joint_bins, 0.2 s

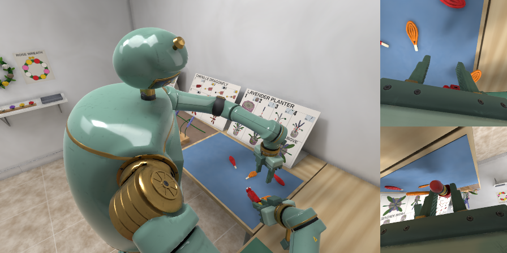R joints 56 41 -69 99 -92 64 97, 431 -50 66, -14 79 -59, -98 -19 -1, 26. L joints 80 20 -81 90 109 -114 119, 497 64 90, 0 1 -100, 23 -97 -1, 53. Torso joints 296. Base. Camera 126 -487 688, 11 85 -51, 99 -14 -2

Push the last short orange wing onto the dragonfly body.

128 128 128 127 128 128 127 58 116 148 135 133 117 133 133 122 129 128 128 128
